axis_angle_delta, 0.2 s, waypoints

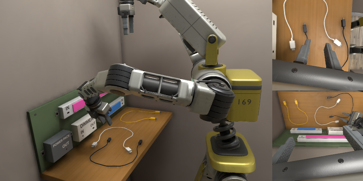R 405 -199 542, 0 0 -100, 0 100 0, 110. L 498 -23 146, -19 -43 -88, -92 39 1, 32. Base. Camera 147 926 614, 20 -93 -31, -98 -19 -5

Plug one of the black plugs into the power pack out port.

right position: 0.0 0.0 0.0
left position: 1.9 -2.8 -4.5; rotation: -0.36 0.07 0.93 12.4; gripper: 2.7
